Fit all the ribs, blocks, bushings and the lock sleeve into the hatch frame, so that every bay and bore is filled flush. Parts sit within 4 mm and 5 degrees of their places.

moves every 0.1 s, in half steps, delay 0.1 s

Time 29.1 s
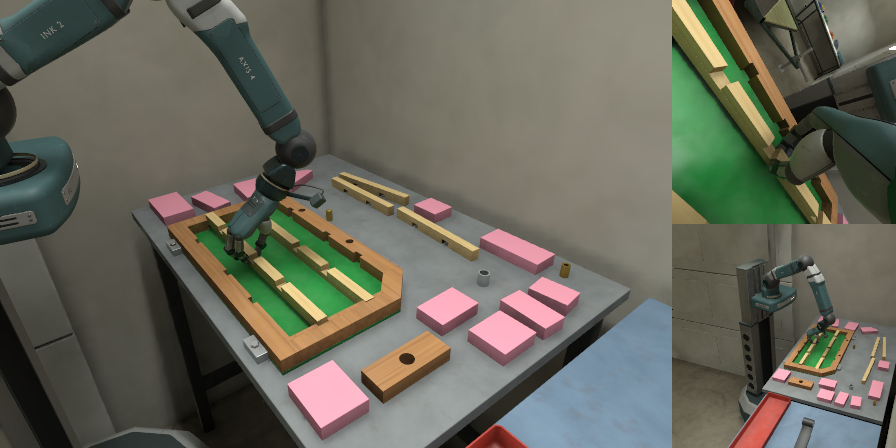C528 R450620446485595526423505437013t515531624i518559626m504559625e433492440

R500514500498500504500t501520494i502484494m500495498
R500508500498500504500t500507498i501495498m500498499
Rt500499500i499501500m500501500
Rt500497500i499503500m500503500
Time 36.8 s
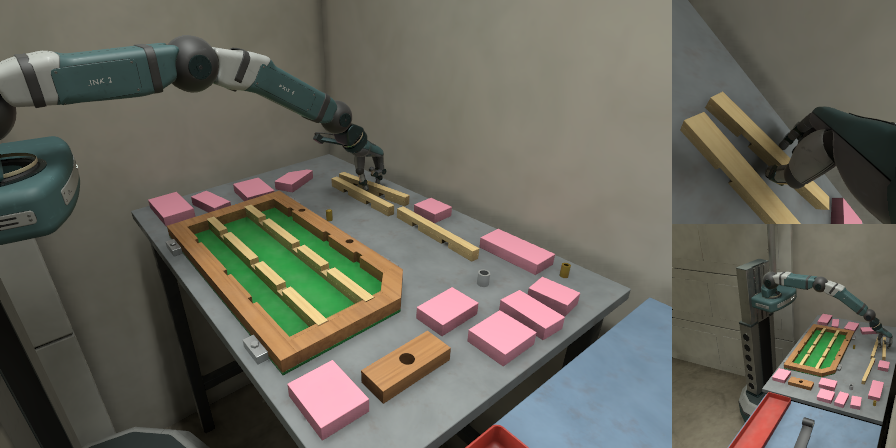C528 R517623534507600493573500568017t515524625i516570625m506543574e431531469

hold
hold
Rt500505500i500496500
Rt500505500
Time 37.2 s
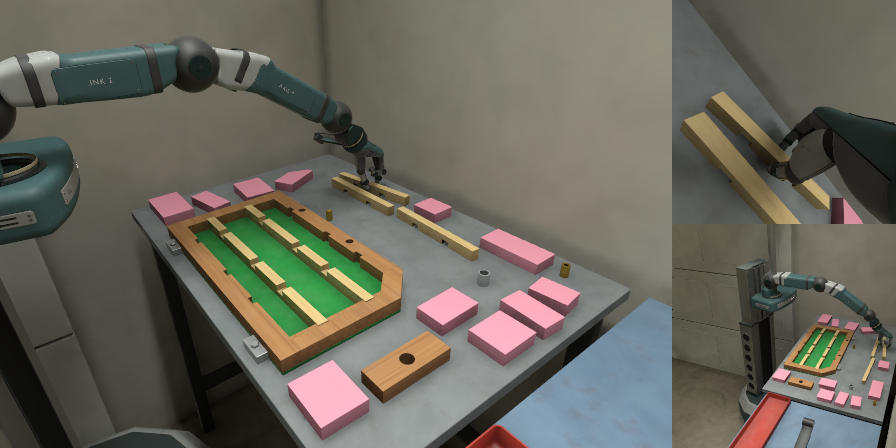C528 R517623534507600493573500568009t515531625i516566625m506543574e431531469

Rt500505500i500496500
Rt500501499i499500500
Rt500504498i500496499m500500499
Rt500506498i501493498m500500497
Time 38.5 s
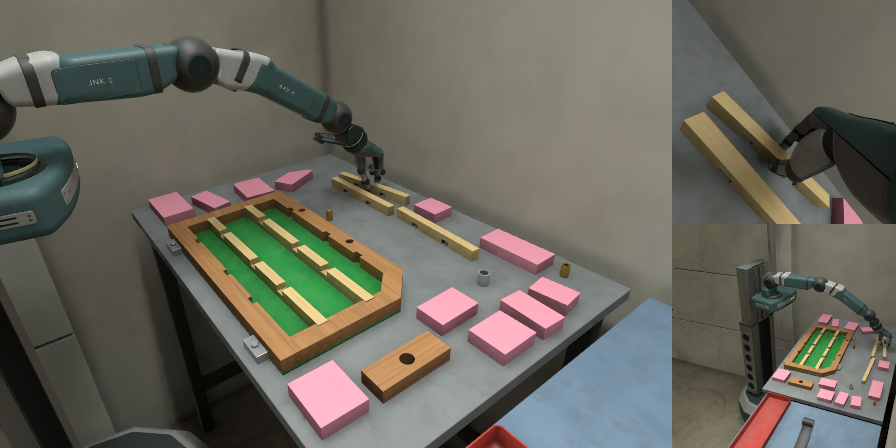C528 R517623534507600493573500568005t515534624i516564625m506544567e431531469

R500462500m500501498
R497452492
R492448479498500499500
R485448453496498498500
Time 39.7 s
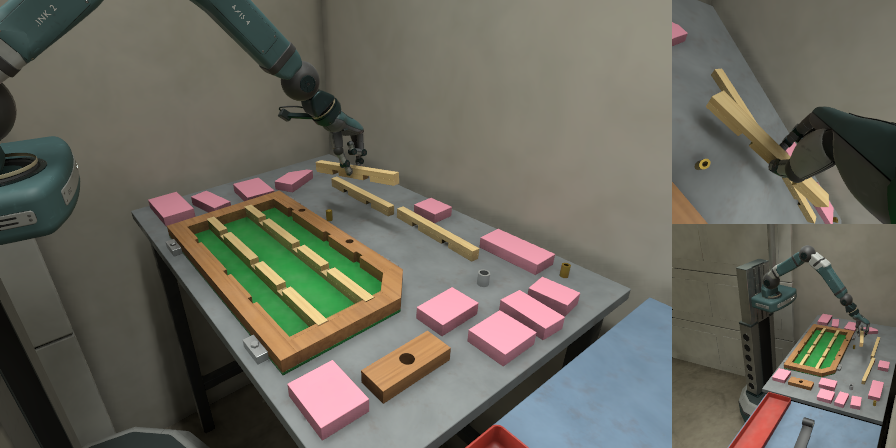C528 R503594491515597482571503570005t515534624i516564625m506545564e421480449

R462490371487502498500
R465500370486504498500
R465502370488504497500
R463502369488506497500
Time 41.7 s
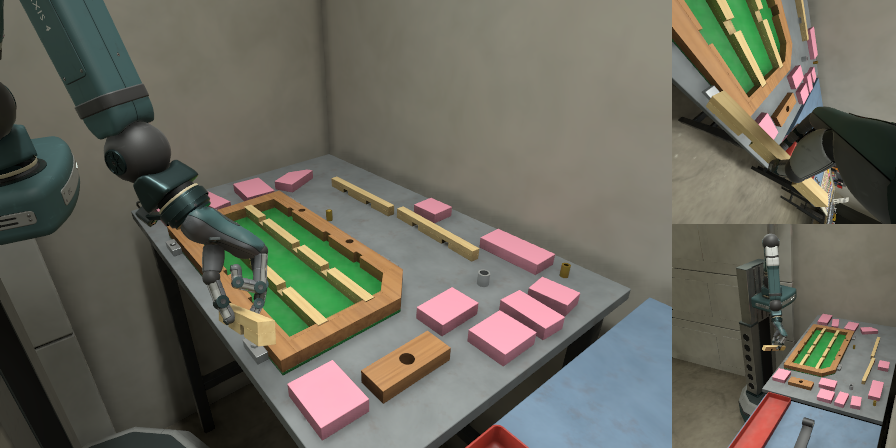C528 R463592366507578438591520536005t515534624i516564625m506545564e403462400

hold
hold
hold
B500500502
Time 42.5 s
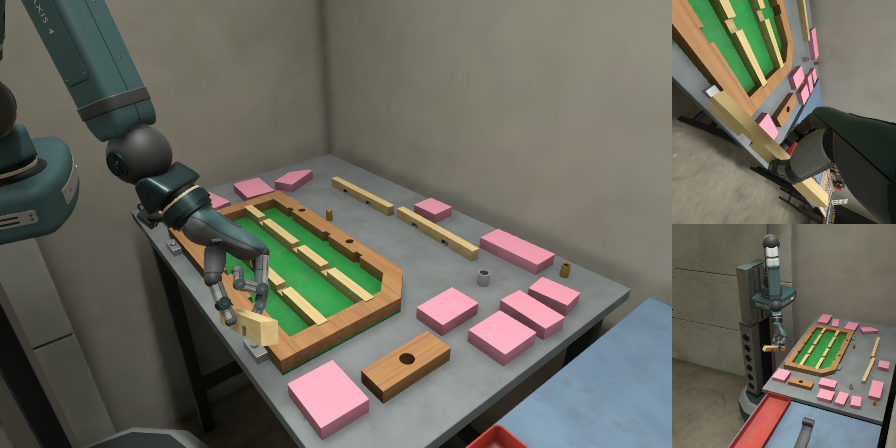C528 R464593368508578438590521537005t515534624i516564625m506545564e404462401

B500500534
R502500501 B500500541
B500500547
R499500502 B500500552
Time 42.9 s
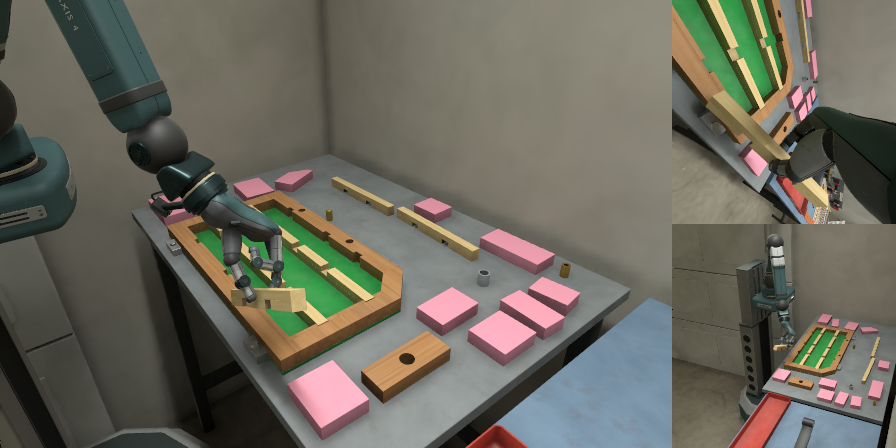C528 R469593381515578439586520547005t515534624i516564625m506545564e405462406

B500500557
B500500563
B500500567
B500500571
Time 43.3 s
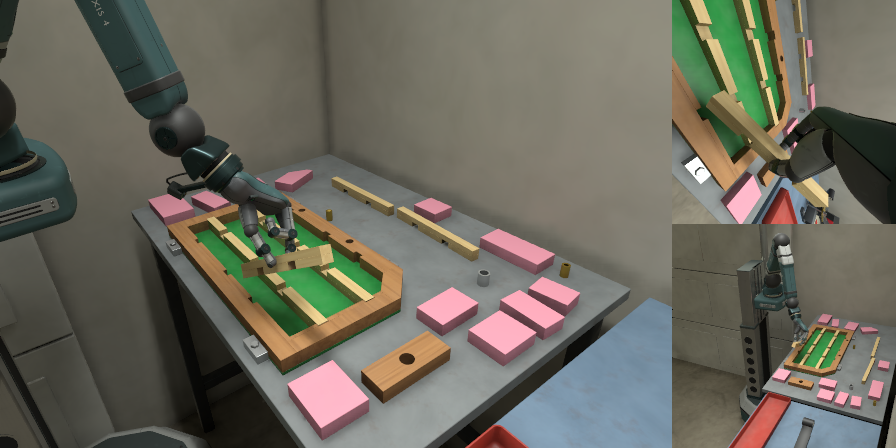C528 R472593404526578443576520562005t515534624i516564625m506545564e405462416

B500500574
Rt501506498 B500500577
B500500580
R499500502 B500500582
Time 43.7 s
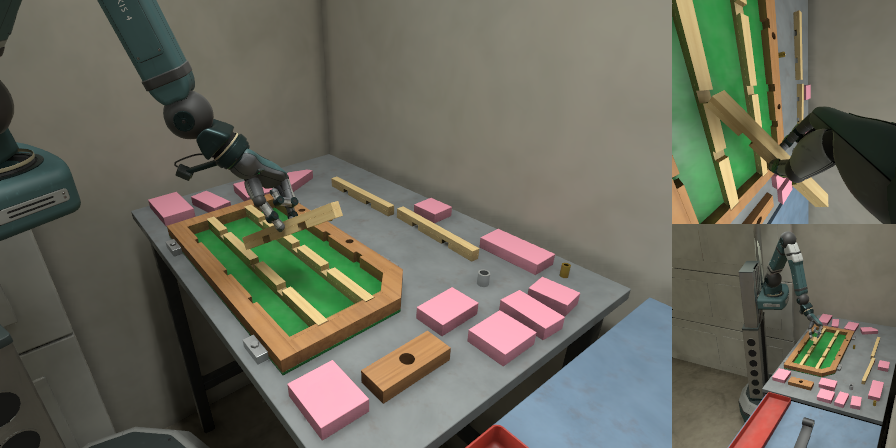C528 R471593432538578450559520578005t515534624i516564625m506545564e403462429

B500500583
B500500583
B500500584
B500500583
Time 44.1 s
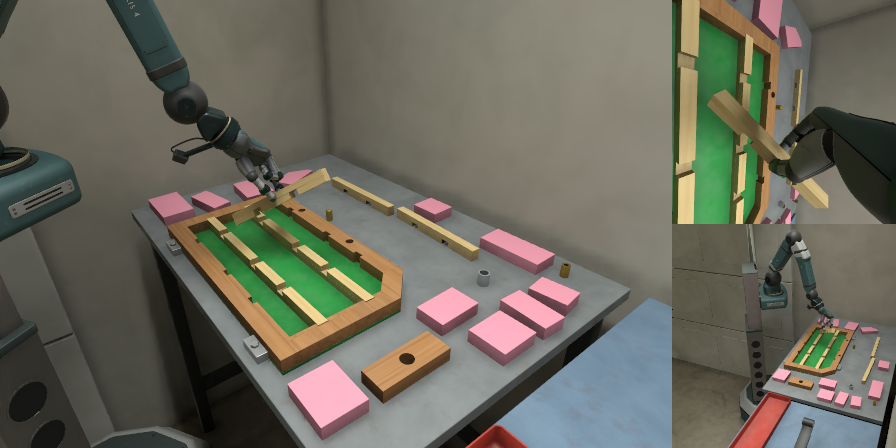C528 R462593463549578462538520590005t516534624i516564625m506545564e397462442

B500500582
B500500580
B500500578
B500500575
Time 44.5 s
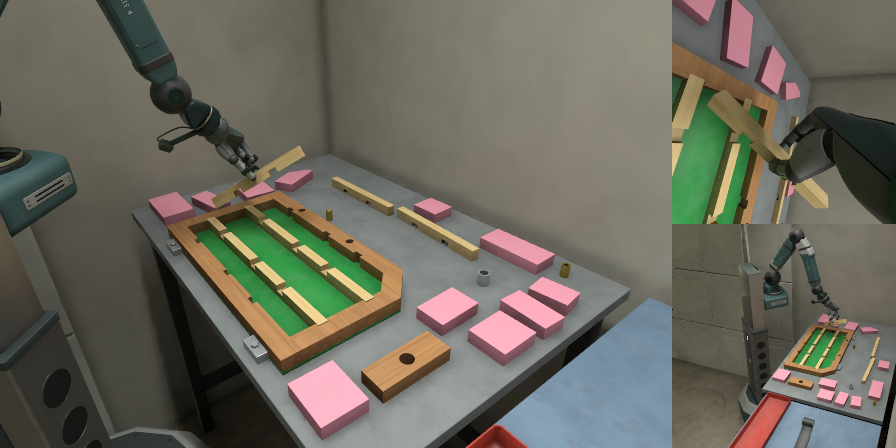C528 R447593489557578475514520597005t516534624i516564625m506545564e389462453

B500500571
B500500567
B500500563
B500500558
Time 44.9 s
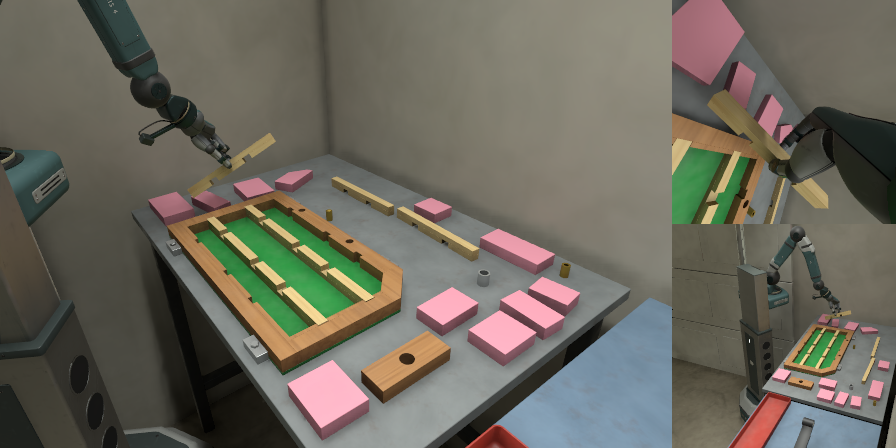C528 R428593509561578488493520598005t516534624i516564625m506545564e379462461

R502500501 B500500552
B500500547
B500500541
B500500535
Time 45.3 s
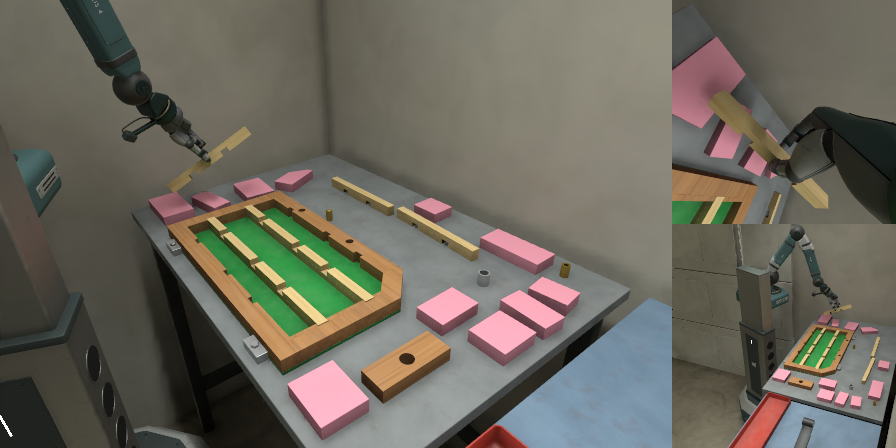C528 R413593520562578497478521595005t516534624i516564625m506545564e371462466

B500500528
R501498498 B500500521
B500500514
B500500507
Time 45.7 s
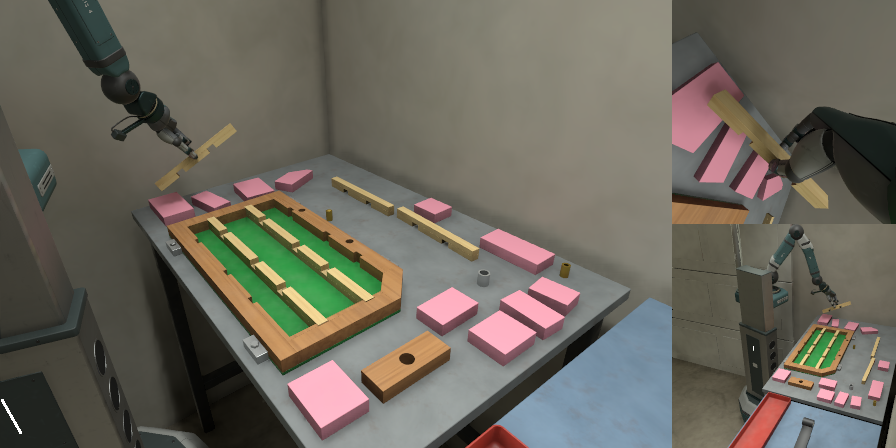C528 R404593524563578502471521593005t516534624i516564625m506545564e366462467

B498500502
B493500501
R501500498 B486500502
B479500504
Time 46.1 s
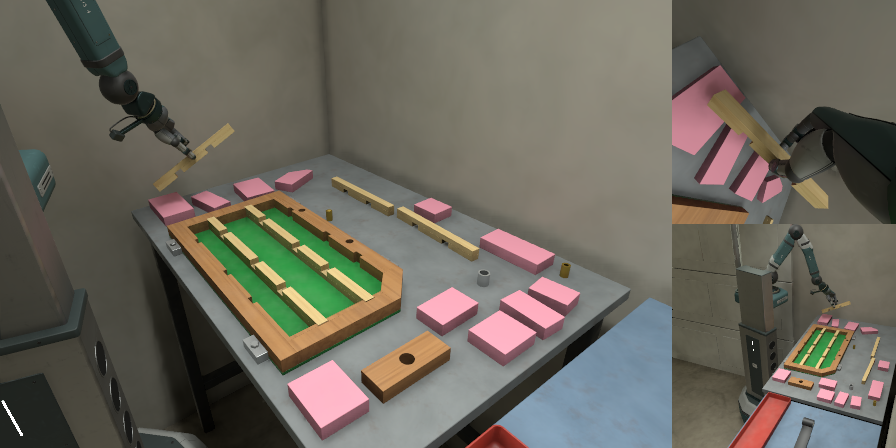C528 R404593523563578503470521593005t516534624i516564625m506545564e366462466

B473500506
B467500508
B460500510
B454499511
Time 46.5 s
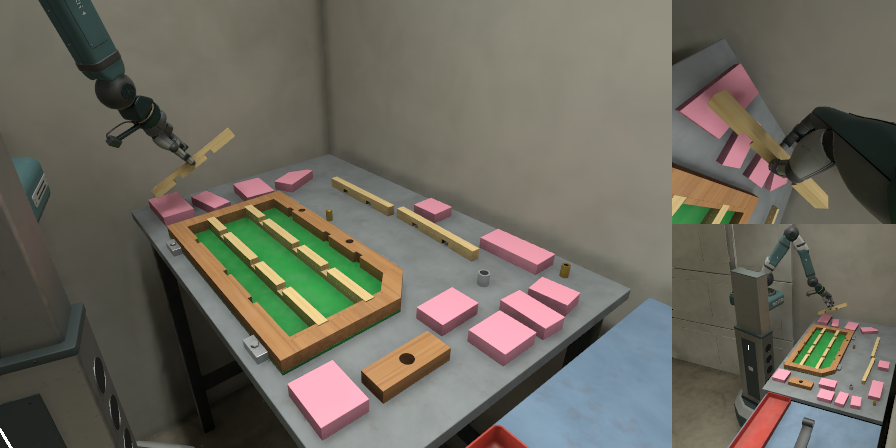C528 R406593512563578504468521593005t516534624i516564625m506545564e369462456

B450499512
B445499511
B441499512
B437499513
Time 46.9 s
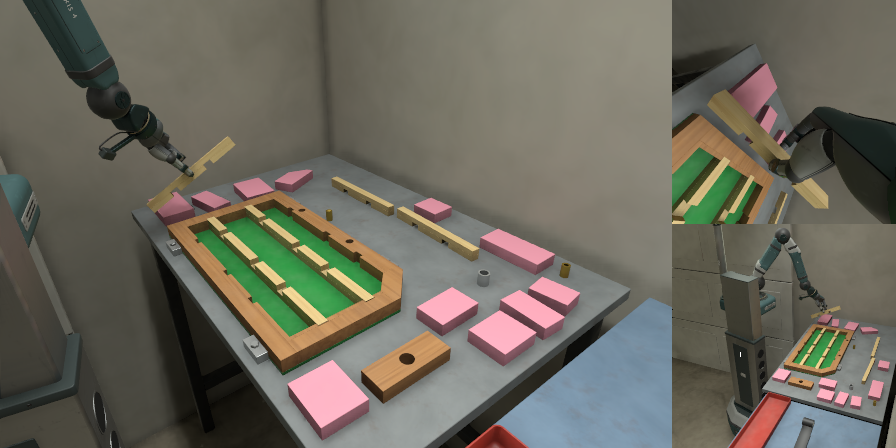C528 R410593493562578506465521591005t516534624i516564625m506545564e375462436

B434499514
B431499515
B430499516
B428499516
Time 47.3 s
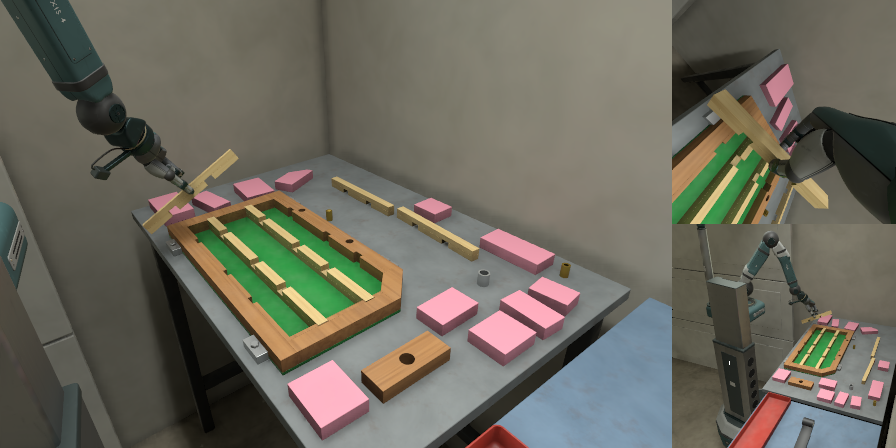C528 R417593468562578509461521590005t516534624i516564625m506545564e384462411

B428499516
B428499516
B429499515
B431499515
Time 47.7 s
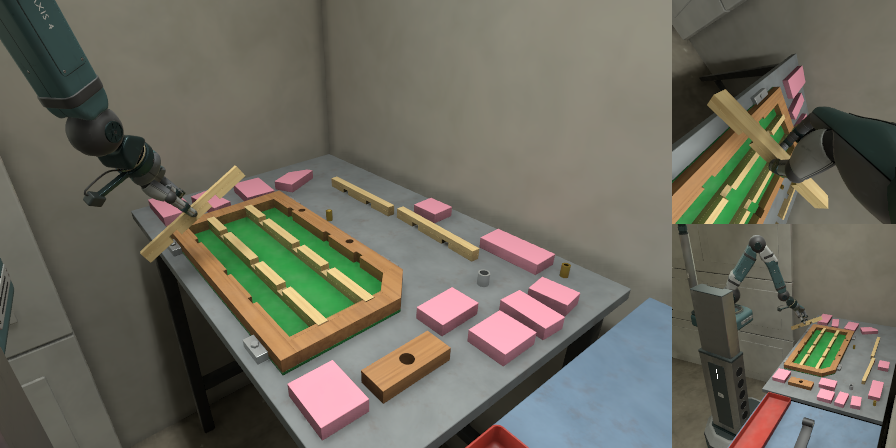C528 R426593442561578512456521588005t516534624i516564625m506545564e396462383

B433499515
B435499515
B439499513
B443499512
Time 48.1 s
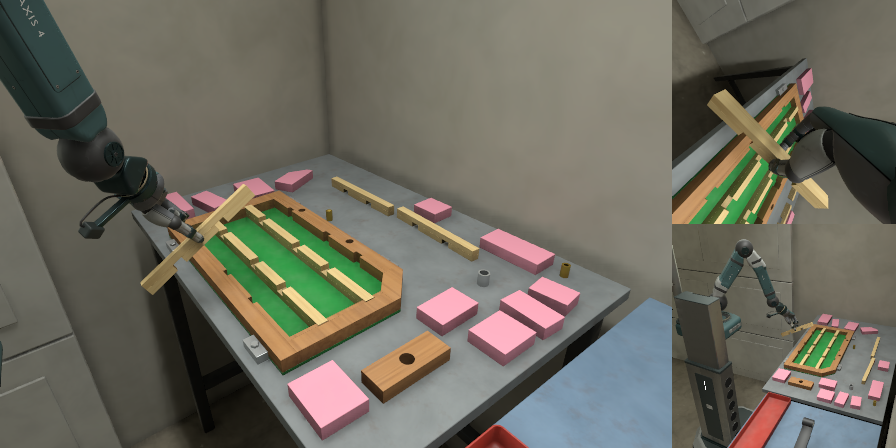C528 R435593418561578515452520586005t516534624i516564625m506545564e408462357

B447499511
B452499510
B458500509
B464500507
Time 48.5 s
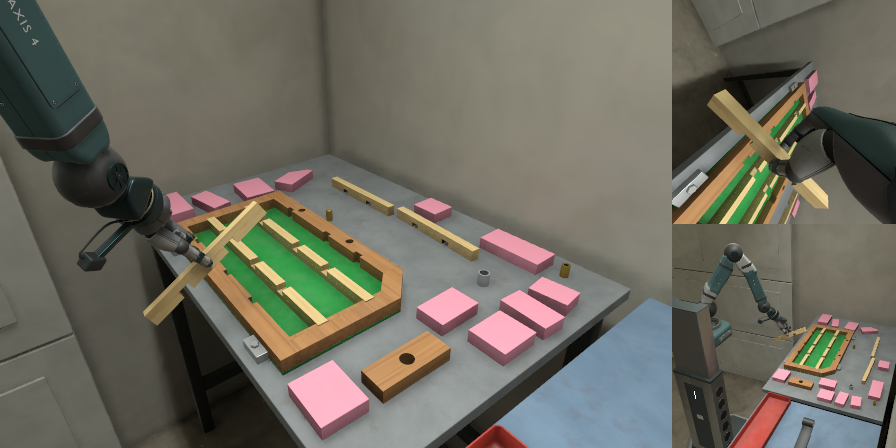C528 R443593400560578517449520584005t516534624i516564625m506545564e418462337

B470500507
B476500506
B483500504
B490500503
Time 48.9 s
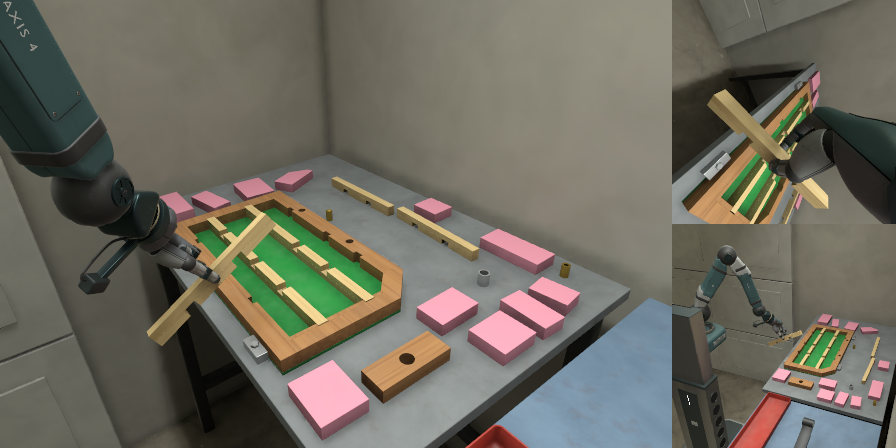C528 R448593390560578518448520583005t516534624i516564625m506545564e424462326

hold
hold
hold
hold
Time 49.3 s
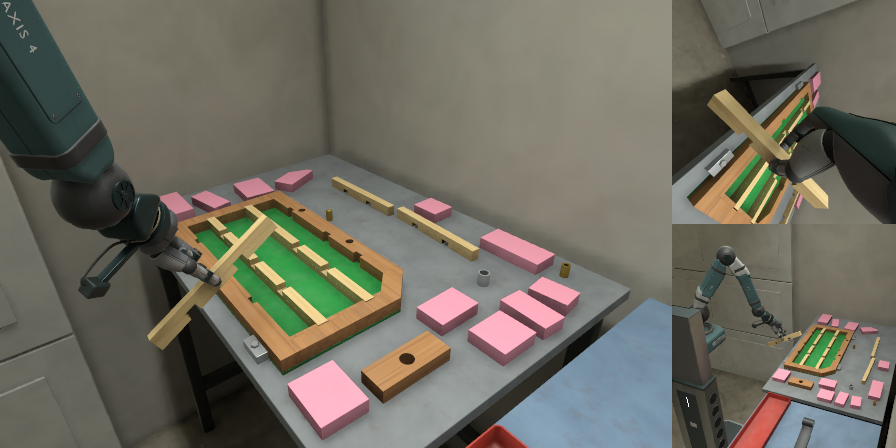C528 R448593389560578518448521583005t516534624i516564625m506545564e426462324

hold
R501500507
R501500521
R504500546500498500500
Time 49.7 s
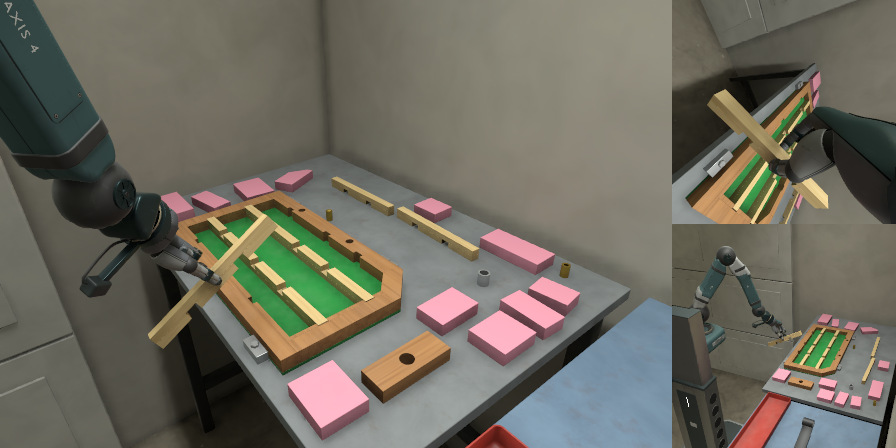C528 R448593390560578519448521583005t516534624i516564625m506545564e426463324

R507500574501496498500
R510500600501494498500
R511500616501496498500
R510498622503496499500
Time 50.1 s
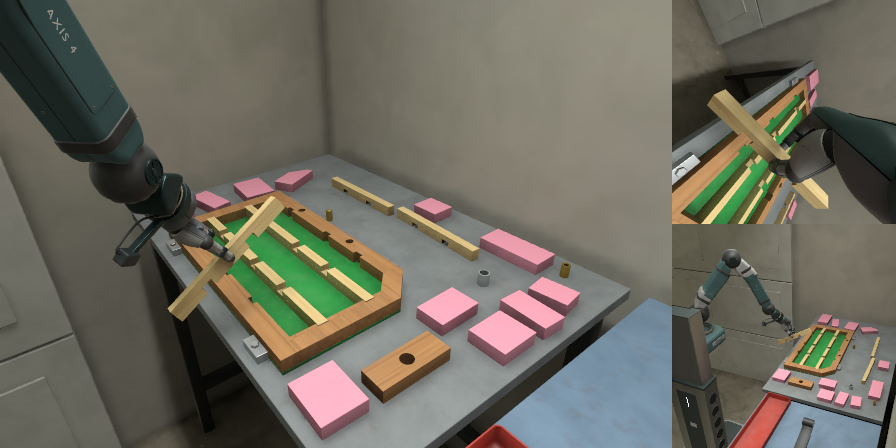C528 R450593408560577520445521581005t516534624i516564625m506545564e426467330

R510498622504496497500
R509502620504494497500
R507506610
R504514584503496499500
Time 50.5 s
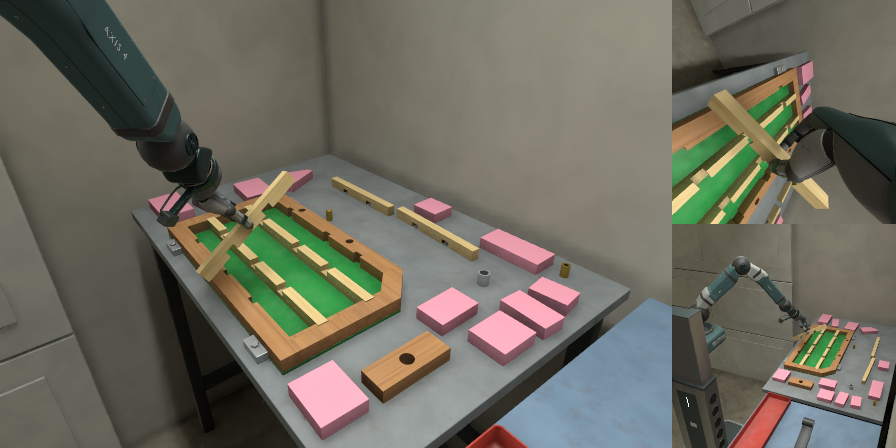C528 R453593434560576523443521580005t516534624i516564625m506545564e428478342

R503522555t500505499
R500518527
hold
R497500501
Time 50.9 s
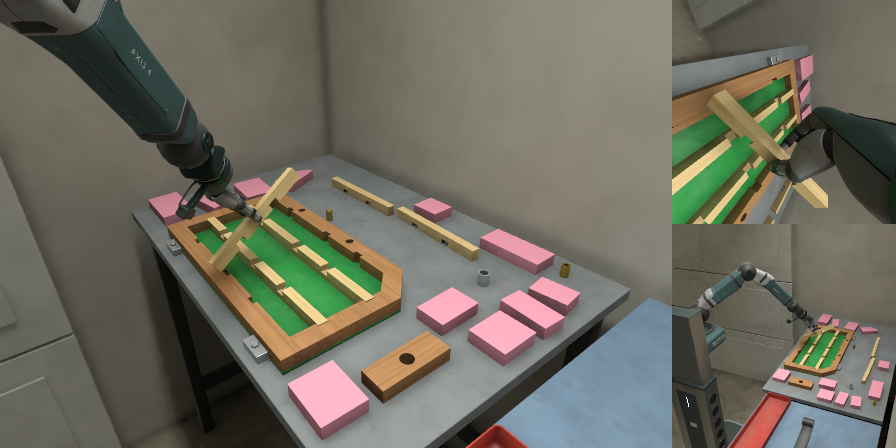C528 R454597445560576524442521579005t515534624i516564625m506545564e428487349

hold
hold
hold
R502510501499500502500
R504520502497502501500
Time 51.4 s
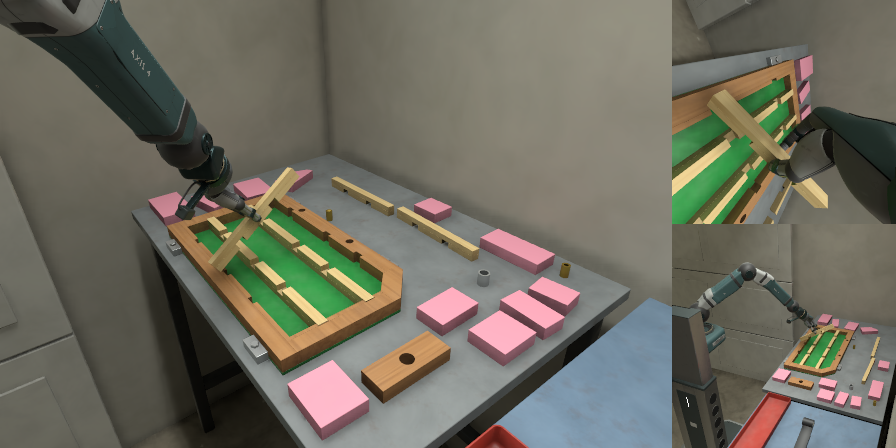C528 R454597445560576525442520579005t515534624i516564625m506545564e428487349

R507524503497502501500
R511524505
R517528506502500496500
R525534508504498495500
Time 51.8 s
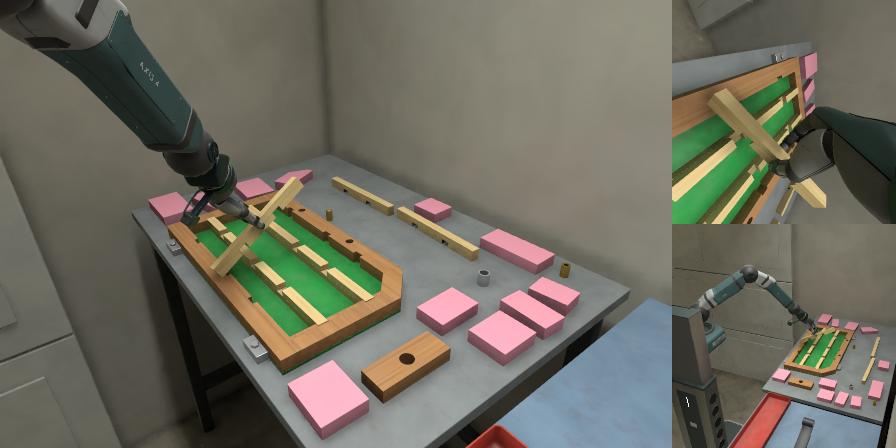C528 R455602446560577523443521579005t515534624i516564625m506545564e429491351

R527540508505498494500
R525544508505498494500
R522542504505498494500
R517534501504498495500
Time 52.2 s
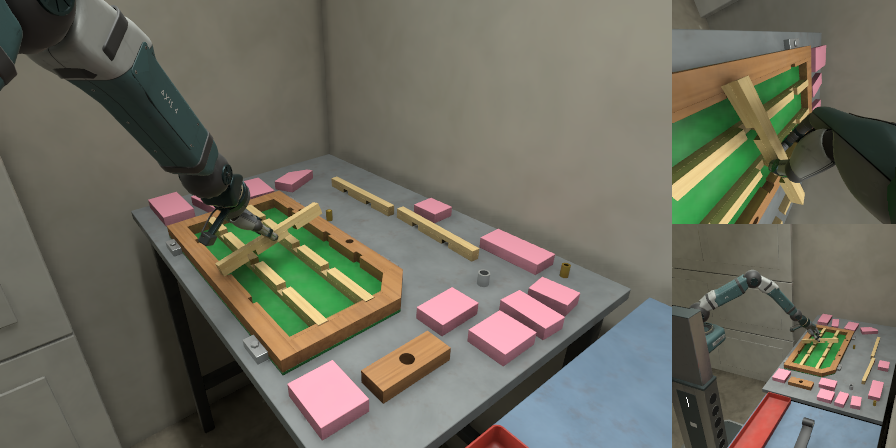C528 R461610447563573526443521579005t515534624i516564625m506545564e432498355

R511520501
R504508500501500498500
hold
hold
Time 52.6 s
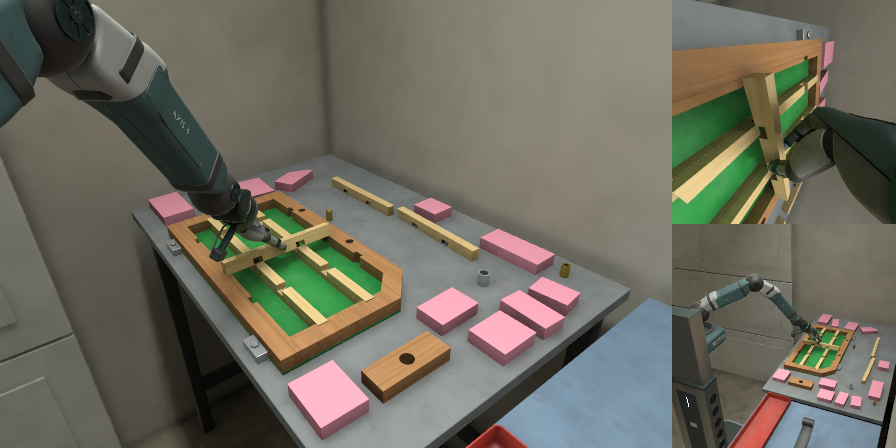C528 R464615448565571527443521579005t515534624i516564625m506545564e434503356

R500502500
R502504501
R504504506
R504504511
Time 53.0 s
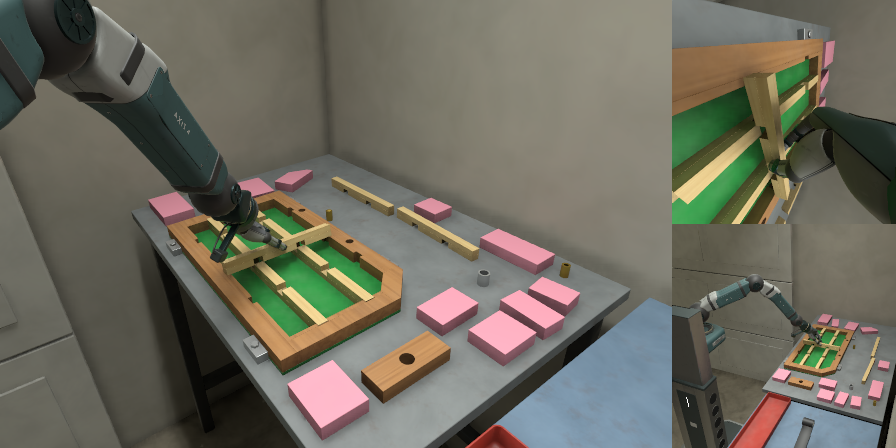C528 R464616448565571527443521579005t515534624i516564625m506545564e434503356

R497504507502500501500
R490500502506500501500
R491500500510498498500
R496500500509498495500
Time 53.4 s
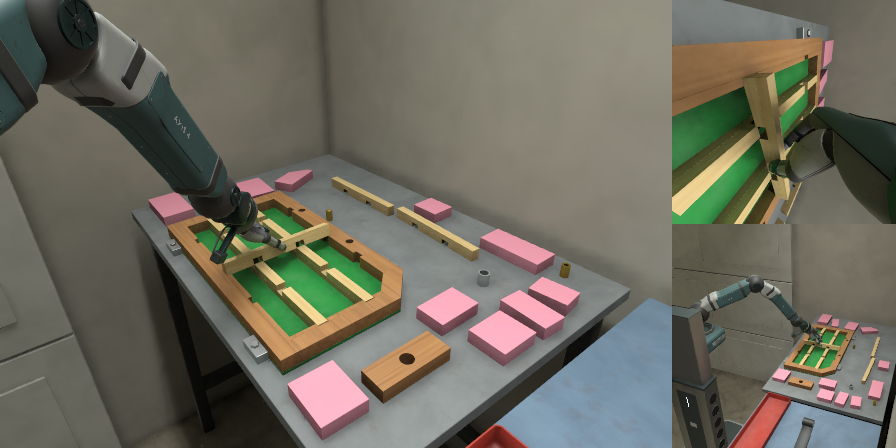C528 R463616449565570529443519580006t515533624i516563625m506545564e434504357

R499502502509498495500
R499502502508498497500
R499502502505500498500
R502504501
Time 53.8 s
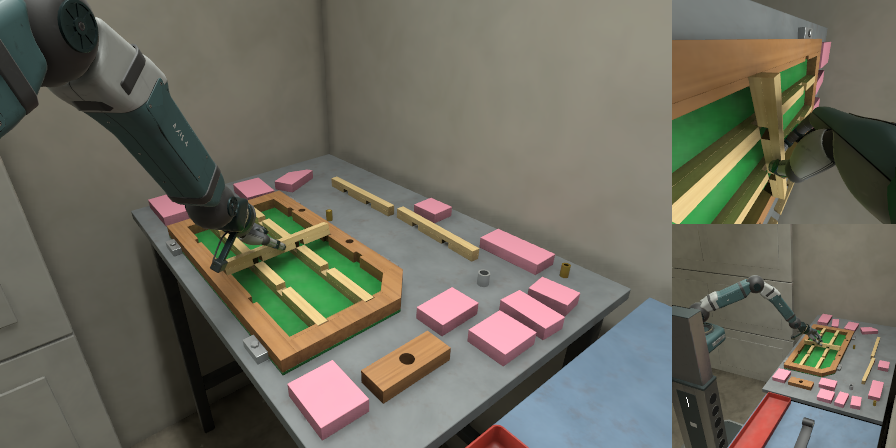C528 R463616450566566534443516580006t515533624i516563625m506545564e433505357

R502504501497500501500
R502504501492502503500
R503506499487502505500
R503506499486502507500
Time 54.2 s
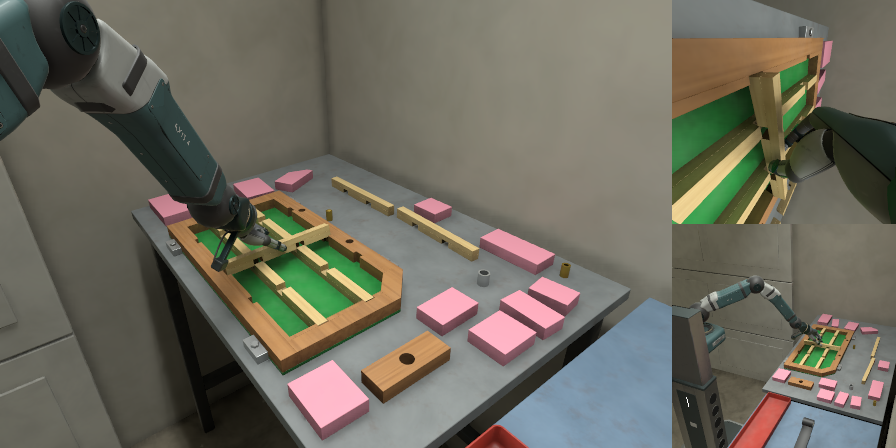C528 R463617450566568532443518580006t515533624i516563625m506545564e434505357

R501506498489502504500
R501506498
R501506498
hold
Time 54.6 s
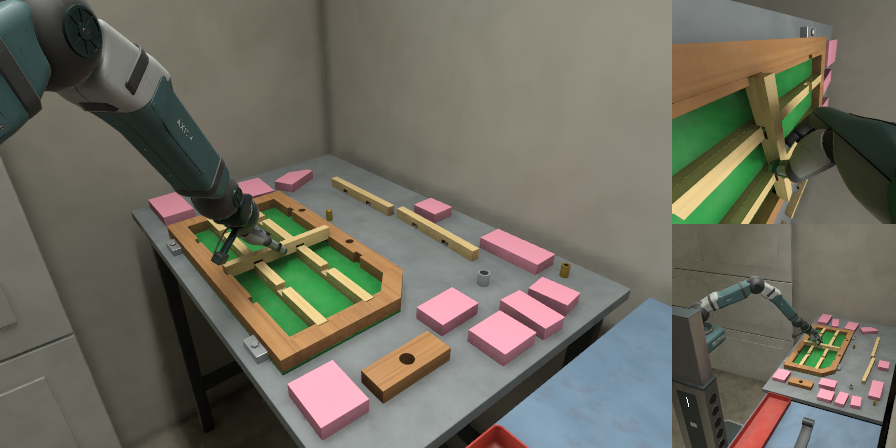C528 R463618449564572527443521580006t515533624i516563625m506545564e434506358

R504506502
R505506504
R502506501
R496504498
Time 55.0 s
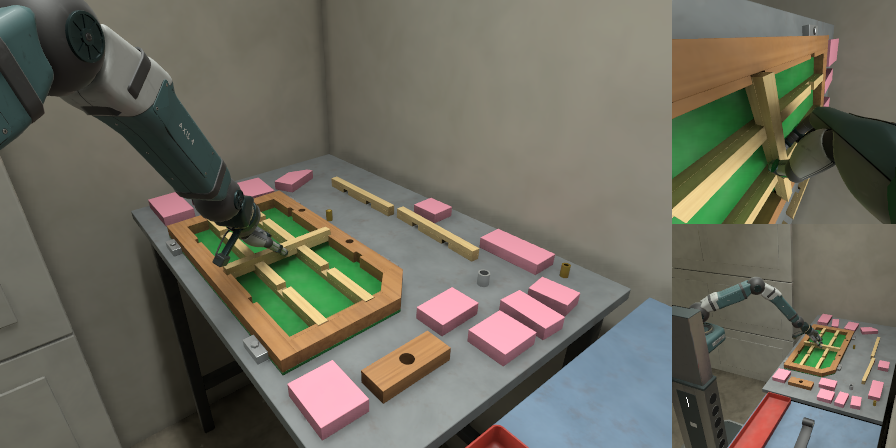C528 R464619450564572527443521580006t516533625i516563625m506545564e434507358

R496504498
hold
hold
R500508500
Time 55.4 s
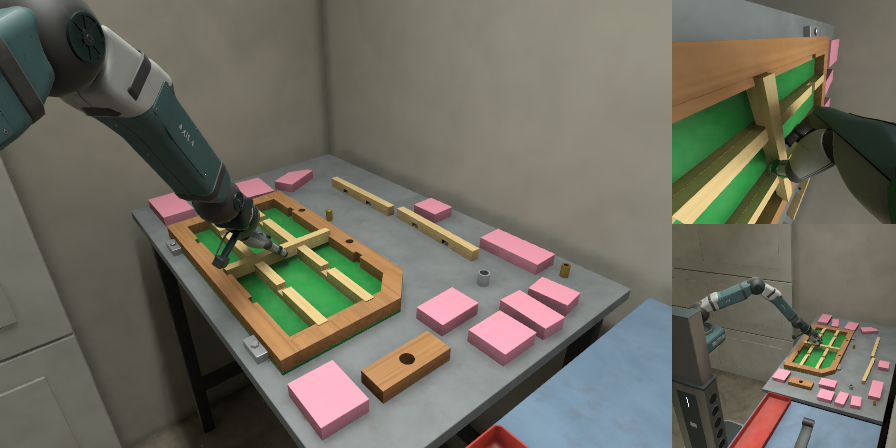C528 R463620449564572527443521580006t515533625i516563625m506545564e434507358

R500514500t501505499i500496499
R500510500t500502500i500499500
Rt500499500i500501500
Rt499497500i500503500
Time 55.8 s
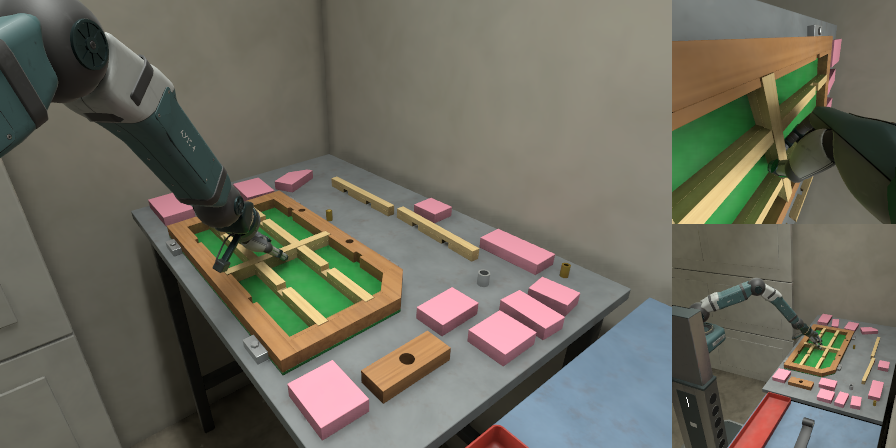C528 R463622449564572527443521580007t516532625i515563625m506545564e434509358

Rt499496500i500504500
Rt500497500
Rt500496499i500501500m500500502
Rm500499505
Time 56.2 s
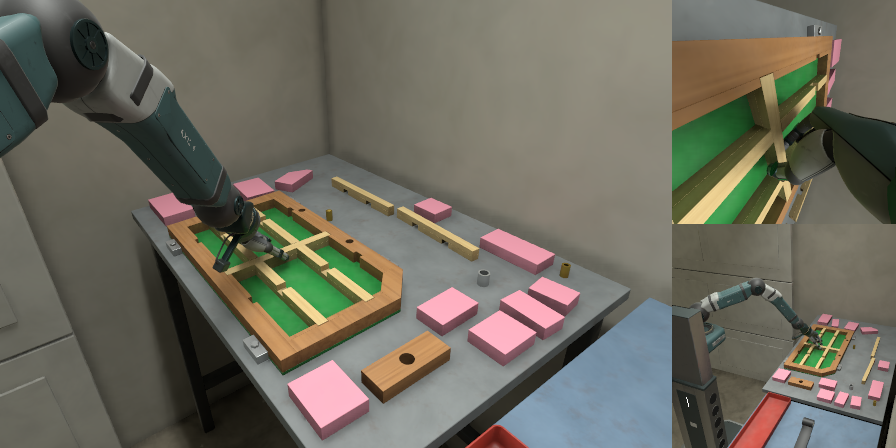C528 R463622449564572527443521579013t515528625i515567625m506545564e434509358

Rm500500506
Rt500499500m500501504
R500498500i500500501m500501503
hold
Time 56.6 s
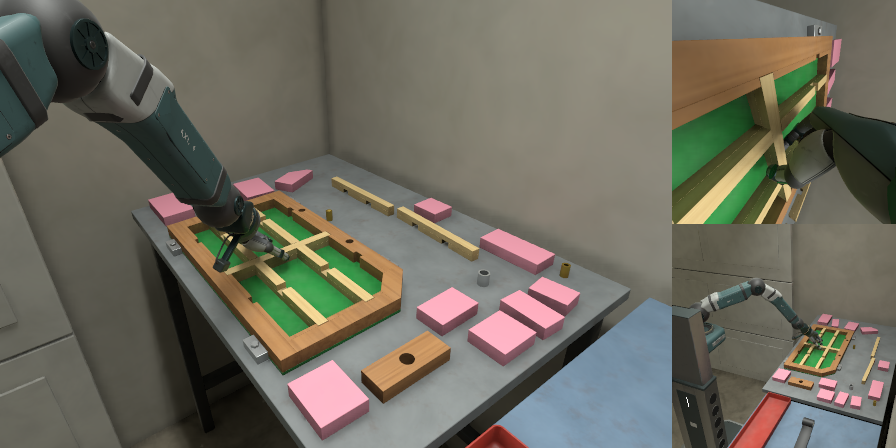C528 R463622449564572527443521580015t515526624i515567625m507545570e434509358

Rm500500502
hold
Ri500500499m500500502
R500498500t500498500i500502499
R500486500m500499501
R497470501499502502500m500499501
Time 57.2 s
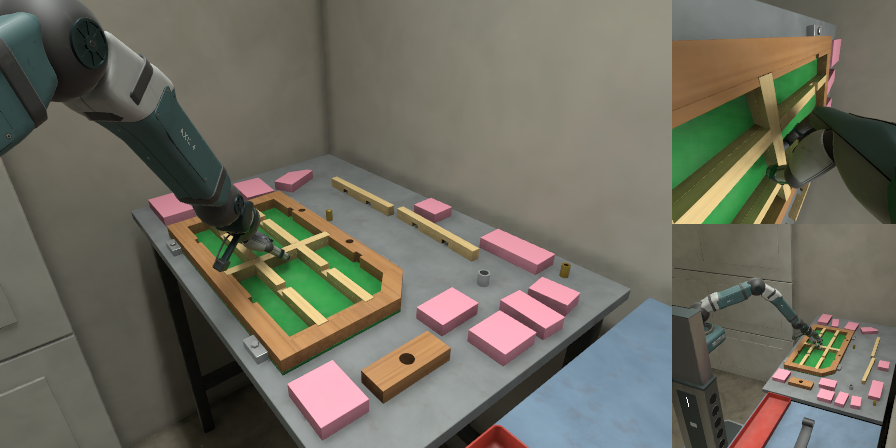C528 R463621449564572527443521580016t515525624i515568625m507545573e434508358

R482454509500506509500
R461444521502512519500
R434460535504522533500
R414482545504530542500
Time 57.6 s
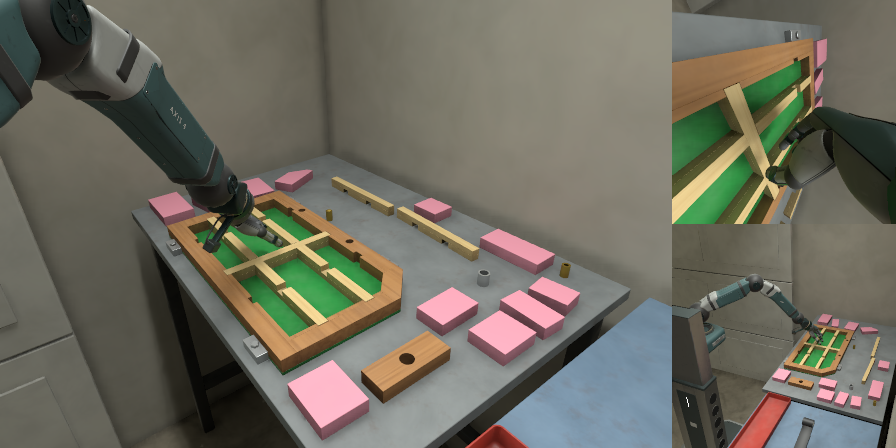C528 R459612451560576524446517582018t515524624i515569625m507544574e432502357

R419496545503530539500
R435498533503522530500
R463498518503512517500
R484500506501506507500
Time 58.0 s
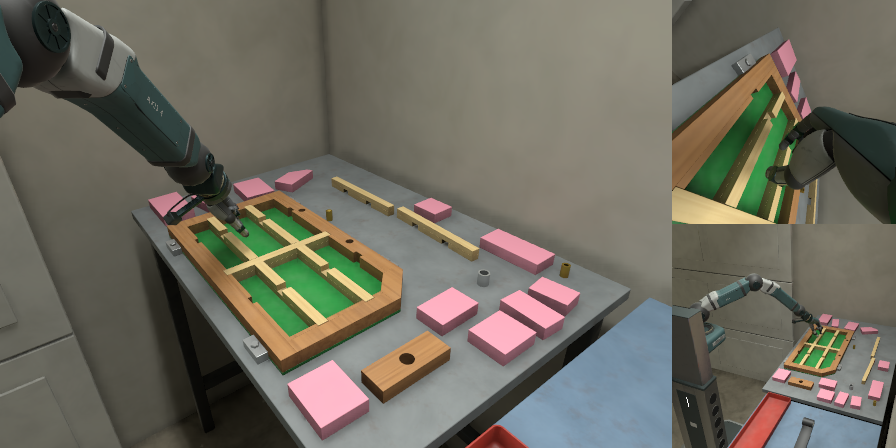C528 R442611460541590516461502592018t515524624i515570625m507544574e426505359

R495500502
hold
hold
B501500499
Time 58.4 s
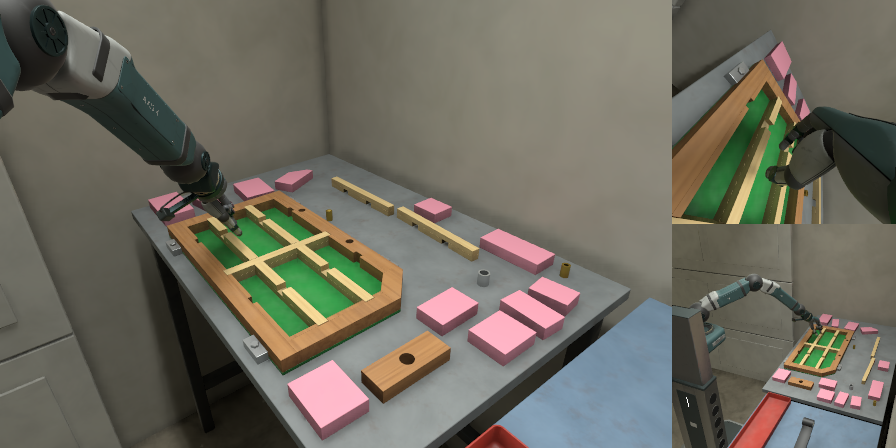C528 R440611461539591515464500593018t515524624i515570625m507544574e425506359

B505500493
B514500482
B526499469
R500504504 B536499457
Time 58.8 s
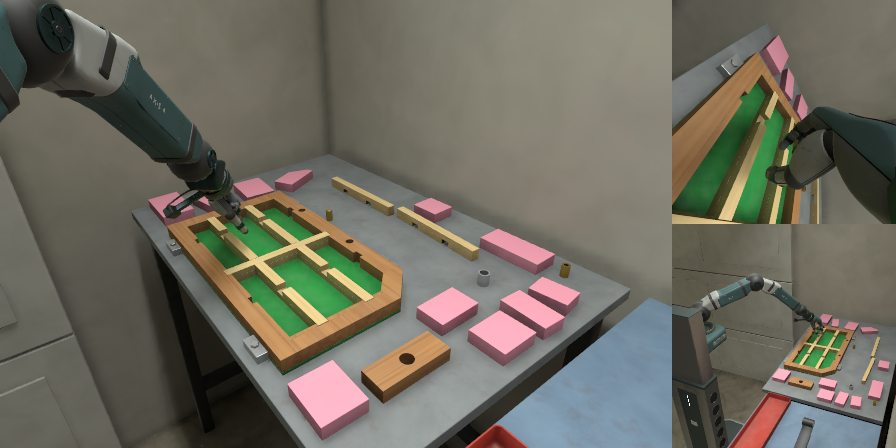C528 R445610463539591514467500594018t515524624i515570625m507544574e426506361

R501504503 B544498448
R502502501 B551497439
B557496432
R502502501 B561496428
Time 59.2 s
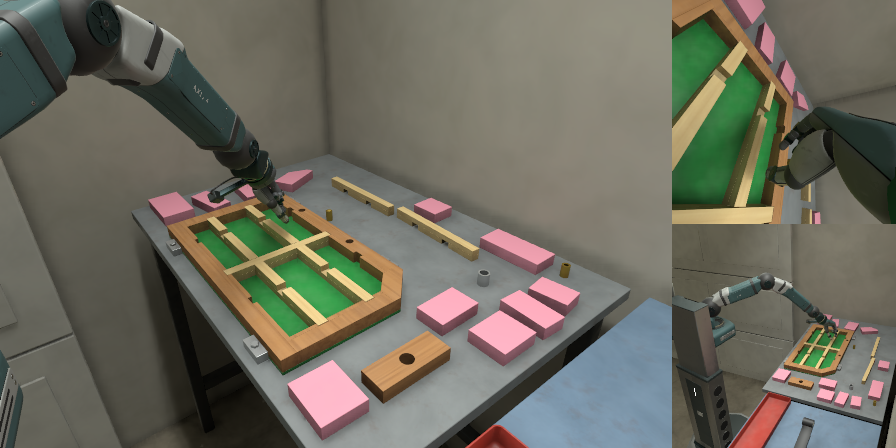C528 R468610474541591507484500599018t515524624i515570625m507544574e431506376

B563496426
B563495425
B562496426
B559496432
